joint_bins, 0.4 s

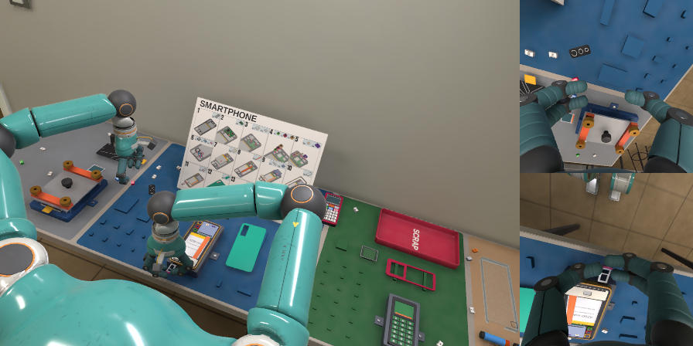R joints 128 28 -86 111 100 -76 1, 327 81 32, -3 1 -100, -30 95 2, 6, tips 0 -14 130, 12 5 130, -12 13 131. L joints 116 81 -79 92 104 -93 52, 537 323 109, -4 1 -100, -96 -27 4, 47, tips 0 33 130, 12 -32 131, -12 -32 131. Torso joints 378. Base. Camera -161 -262 881, 73 20 -65, 34 -94 9

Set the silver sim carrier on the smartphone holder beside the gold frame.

128 126 127 125 127 127 129 0 128 128 128 128 128 128 128 128 128 128 128 128 128 128 128 128 96 128 128 128 128 128 128 128 128 128 128 128 128 128
